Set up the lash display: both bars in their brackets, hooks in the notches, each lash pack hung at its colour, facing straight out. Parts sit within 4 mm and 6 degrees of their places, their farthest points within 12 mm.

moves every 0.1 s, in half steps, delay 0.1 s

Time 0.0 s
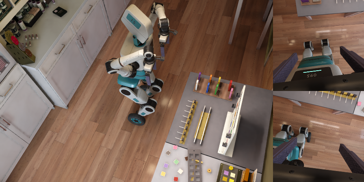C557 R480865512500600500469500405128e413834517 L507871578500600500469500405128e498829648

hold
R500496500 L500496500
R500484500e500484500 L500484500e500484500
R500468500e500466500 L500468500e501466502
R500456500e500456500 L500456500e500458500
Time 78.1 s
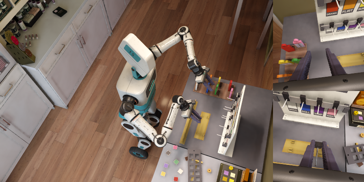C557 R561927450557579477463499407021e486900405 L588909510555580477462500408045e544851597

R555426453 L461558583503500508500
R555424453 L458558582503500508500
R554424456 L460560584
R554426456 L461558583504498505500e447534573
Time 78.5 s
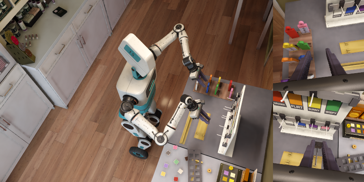C557 R574911440557579477463499407021e489889404 L579922528551583479462500407045e537860614

R555426453 L460558581503498508500e441530565
R555424453 L462558580503500508500
R553428457 L465550570
R549434459 L474536553502500503500
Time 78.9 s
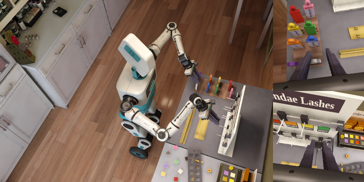C557 R586894430557579477463499407021e493878407 L570935546548586480463500407045e523868630

R547448463 L484522532
R545468470 L494510512
R544484475
R540496481
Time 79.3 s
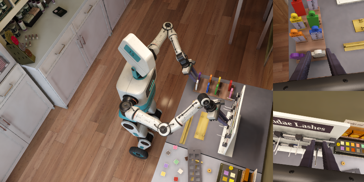C557 R596885423557579477463499407021e497870412 L567939551547586481462500407045e515872636

R529504486500502500500
hold
hold
hold
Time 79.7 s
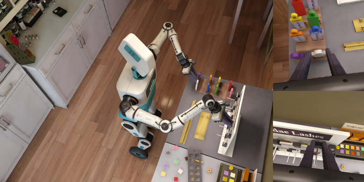C557 R601885420557579476462499407021e500867416 L567939551547586481463500407045e515872636

R500500500
R500504500 L503506500501500502500
R500510500500498500500 L504514499505500504500
R499516498 L508524497506498505500
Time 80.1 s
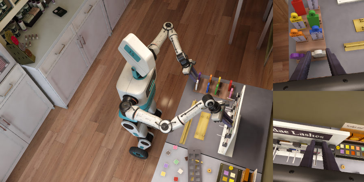C557 R601885420557579476462499407021e500868416 L567940551546587482463501407045e515872636

R499520498 L511532495505498504500
R500520500 L509534496
R500518503 L506530498
R498518501 L504520499500500500480
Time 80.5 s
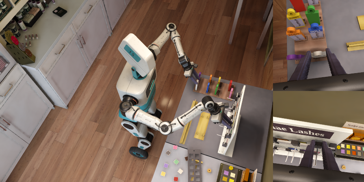C557 R601889420557579477463499407021e499870414 L569947551544588485464503407045e521872632

R500518500 L504510499
R500514500 L502504499
R500506500
L500500500
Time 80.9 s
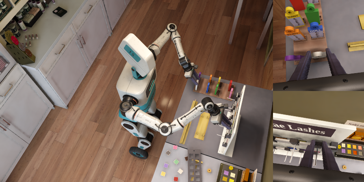C557 R600892420557579476463499407021e499873414 L570949550544588485464503407035e522872631

hold
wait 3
R501502502501500502512
hold
hold
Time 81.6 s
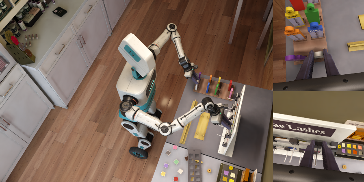C557 R600893420557579477463499407021e499873414 L570949550544588485463503407027e522872631

hold
hold
hold
R490496503 L500490500
R474492509e486500481 L500470500e497498500
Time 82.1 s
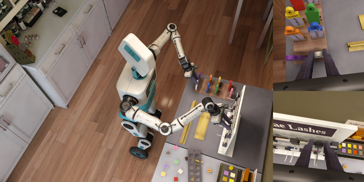C557 R601893420556579477463499407033e499873414 L570949550544588485464503407027e522872631

R451488518500498500500e476504468 L499456496500502500500e494488505
R431484531500496497500e471510460 L499452491500506500500
R428488533500492497537 L499458481500510500500
R442496530503488498500 L499472471500516500500
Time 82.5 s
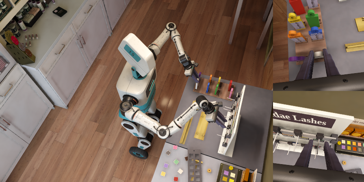C557 R591890424558578478464500407033e494874408 L570940549544588484462503408027e521870632

R463508524505484496500 L500482456500522500500
R477516522504478495500 L499484441498530501500
R482520523504472492500 L495486432498534501500
R485524523505468489500 L495486429500536500500
